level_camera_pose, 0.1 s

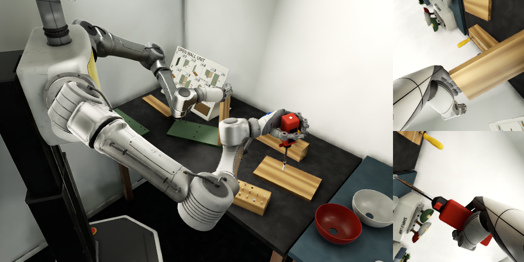R 346 600 769, 87 3 -50, 49 -19 85, 0, tips 17 38 130, 24 59 133, 5 44 125, -11 55 128. L 115 697 1207, 33 15 93, -94 2 33, 28, tips 15 -28 134, 22 -72 135, 6 -72 135, -11 -73 131. Base. Camera 1736, 0 61 79, 100 0 0
R586650442587503450549481585000t500500500i500500500m500500500r500500500 L529674552533515593406502533028t500500500i500500500m500500500r500500500 B500500500

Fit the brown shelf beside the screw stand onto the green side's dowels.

R587650442587503450549481585000t493520494i499490497m500494495r500498499 L528679552533516593406500533028i503499500
